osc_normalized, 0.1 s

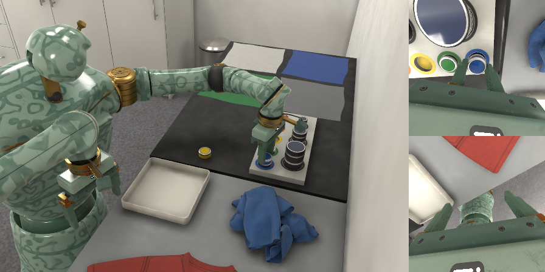R 451 -112 913, 0 0 -100, 0 -100 0, 110. L 626 356 830, 0 0 -100, 0 -100 0, 37. Base. Camera 994 -426 1553, -48 63 -61, 80 60 0

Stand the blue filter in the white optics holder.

[0.000, 0.000, 0.000, 0.000, 0.000, 0.000, -1.00, -0.003, 0.001, -0.013, 0.000, 0.000, 0.000, 0.38, 0.000, 0.000, 0.000]
